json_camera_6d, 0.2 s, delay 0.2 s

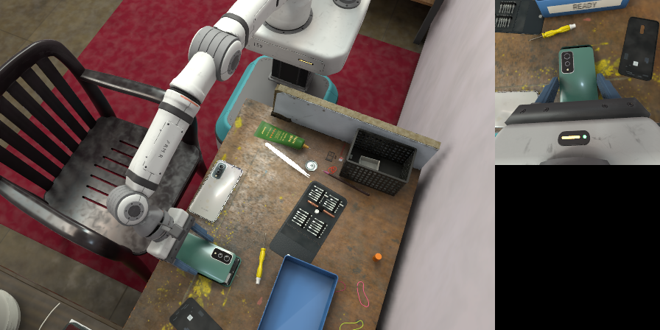R -112 209 952, 58 57 58, -41 82 -40, 74. Camera 984, 1 -43 -90
{"arm": {"position": [-0.112, 0.209, 0.952], "rotation": [0.703, 0.005, -0.712, -0.407, 0.822, -0.397], "gripper": 0.074}}

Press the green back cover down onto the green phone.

{"arm": {"position": [-0.100, 0.220, 0.960], "rotation": [0.702, 0.004, -0.712, -0.409, 0.821, -0.398], "gripper": 0.068}}
